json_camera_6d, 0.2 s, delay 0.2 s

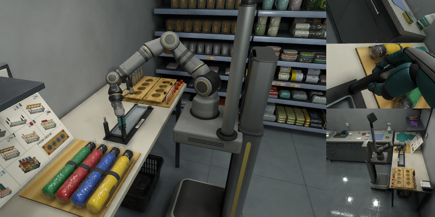R -189 80 1009, 2 87 49, 21 47 -86, 14, tips 13 26 104, 22 53 105, 4 52 104. Base. Camera 1524, -2 -86 -51
{"arm": {"position": [-0.189, 0.080, 1.009], "rotation": [0.978, -0.118, 0.174, 0.209, 0.474, -0.855], "gripper": 0.014, "thumb": [0.013, 0.026, 0.104], "index": [0.022, 0.053, 0.105], "middle": [0.004, 0.052, 0.104]}, "base": [0.000, 0.000, 0.000]}

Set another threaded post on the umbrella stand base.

{"arm": {"position": [-0.189, 0.088, 1.012], "rotation": [0.978, -0.118, 0.175, 0.210, 0.471, -0.857], "gripper": 0.000, "thumb": [0.019, 0.050, 0.094], "index": [0.017, 0.034, 0.096], "middle": [0.004, 0.046, 0.102]}, "base": [0.000, 0.000, 0.000]}
